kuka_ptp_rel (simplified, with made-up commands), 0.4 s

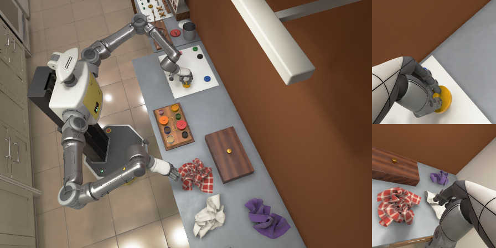R joints 47 93 -25 101 -102 78 -142, 577 -457 1116, 0 0 -100, 97 -26 0, 104, tips 9 -10 133, 25 112 135, 7 113 135, -11 113 131. L joints 78 63 -77 100 -123 68 -106, 668 232 931, 0 0 -100, -98 -21 0, 6, tips 17 -41 133, 25 -63 135, 7 -63 134, -11 -47 60. Torso joints 689. Base. Camera 723 -833 2366, -3 46 -89, 100 1 -3

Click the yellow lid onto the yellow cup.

R: PTP_REL {A1 0.09, A2 -0.10, A3 -0.04, A4 -0.06, A5 -0.07, A6 0.08, A7 -0.02}
L: PTP_REL {A1 2.17, A2 -2.76, A3 2.55, A4 6.54, A5 1.38, A6 2.15, A7 4.27}
L: GRIP(0.0)
L: SET_index({index_x -0.1, index_y 1.2, index_z -0.3})
L: SET_middle({middle_x -0.3, middle_y 1.1, middle_z -0.3})
